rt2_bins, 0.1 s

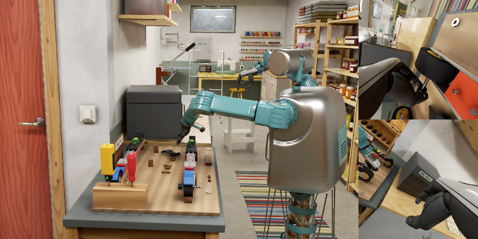R 460 -308 1218, 17 5 -98, 95 26 18, 21, tips 15 22 125, 15 72 126, 6 44 74. L 663 39 954, 41 22 -88, -47 88 0, 7, tips 16 -32 124, 16 -63 125, 7 -45 62. Base. Camera -410 1676 1495, 54 -82 -21, -84 -55 1

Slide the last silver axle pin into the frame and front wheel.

0 128 128 128 128 128 128 198 128 128 128 128 128 128 128 128 128 127 128 128 128 128 128 255 128 128 128 128 128 128 128 128 128 128 128 128
